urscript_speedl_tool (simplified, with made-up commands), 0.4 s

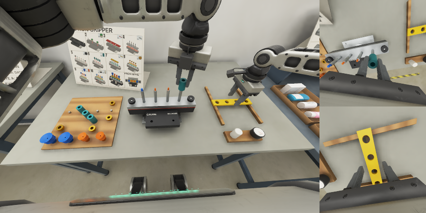R 365 388 352, 0 100 0, -5 0 100, 54. L 83 247 304, 0 100 0, 92 0 -38, 24. Base. Head -3 52. Camera 426, 0 79 61, 100 0 0

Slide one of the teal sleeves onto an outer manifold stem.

right: speedl(in_tool([0.000, 0.000, 0.000, 0.00, 0.00, 0.00]), a=5)
right: rq_move(130)
left: speedl(in_tool([0.000, 0.001, 0.020, 0.00, 0.00, 0.00]), a=5)
left: rq_move(221)
set_base([0.000, 0.000, 0.000])
set_head([0.00, 0.00])
